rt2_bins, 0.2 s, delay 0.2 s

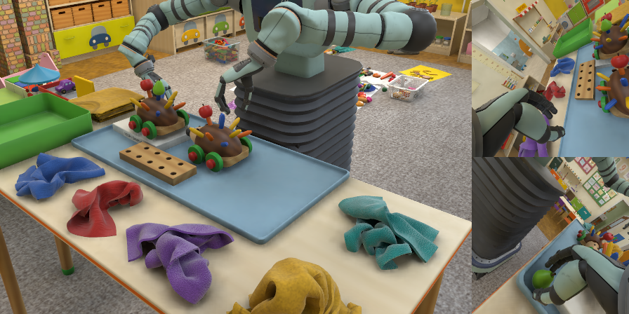R 365 -266 30, 0 0 -100, -9 100 0, 40, tips 13 12 105, 20 65 106, 5 65 105. L 567 224 218, 0 0 -100, -77 64 -1, 23, tips 13 -21 105, 20 -57 106, 6 -57 106. Base. Camera 1284 852 609, -66 -58 -47, -65 76 -1

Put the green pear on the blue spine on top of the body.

0 128 132 128 128 128 128 132 128 129 128 128 128 128 128 128 128 128 128 128 128 128 128 180 128 128 128 128 128 128 128 128 128 128 128 128
